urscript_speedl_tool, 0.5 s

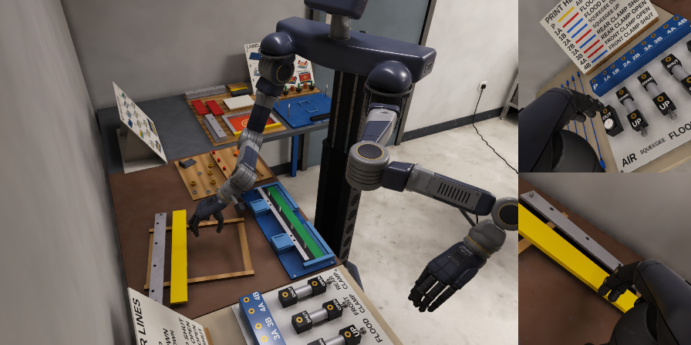R -184 934 916, -10 100 -3, -97 -10 -22, 59, tips 15 10 125, 24 83 126, 6 84 125, -10 40 66, -21 39 60. L 395 740 535, 0 100 0, 91 0 41, 96, tips 15 12 123, 21 -106 124, 4 -106 125, -13 -107 122, -28 -104 102. Base. Camera 1014, -1 60 80, 100 1 0

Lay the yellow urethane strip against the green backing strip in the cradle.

speedl(in_tool([0.029, 0.185, 0.046, 0.19, -0.01, 0.10]), a=5) # right
rq_move(99) # right
set_thumb([0.000, 0.000, 0.000]) # right
set_index([0.000, 0.000, 0.000]) # right
set_middle([0.000, 0.000, 0.000]) # right
set_ring([0.000, 0.000, 0.000]) # right
set_little([0.000, 0.000, 0.000]) # right
speedl(in_tool([0.000, 0.000, 0.000, 0.00, 0.00, 0.00]), a=5) # left
rq_move(0) # left
set_thumb([0.000, 0.000, 0.000]) # left
set_index([0.000, 0.000, 0.000]) # left
set_middle([0.000, 0.000, 0.000]) # left
set_ring([0.000, 0.000, 0.000]) # left
set_little([0.000, 0.000, 0.000]) # left
set_base([0.000, 0.000, 0.000])
